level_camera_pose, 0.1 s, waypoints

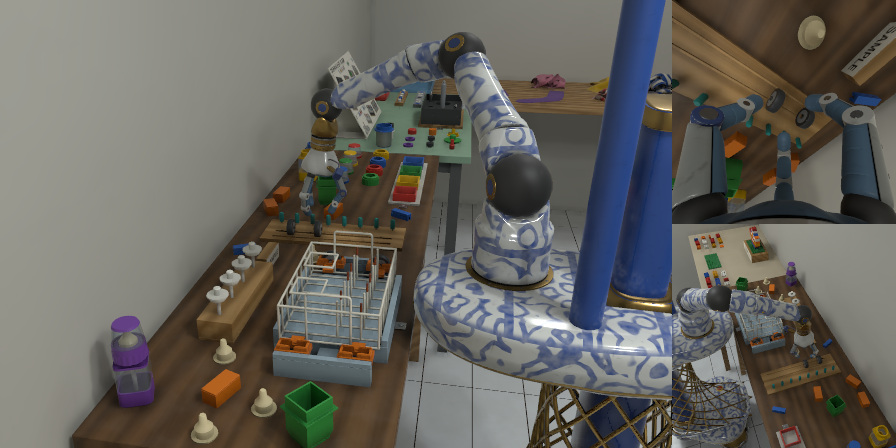R -51 587 1418, -11 99 -2, -99 -11 6, 55, tips 0 -36 147, 31 18 147, -31 18 147. Base. Camera 686, 0 41 91, 100 1 0
R487647605489599498401489506055t500500500i500500500m500500500 B500500500

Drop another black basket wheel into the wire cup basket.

R487651608489599502402489518055 B501500500
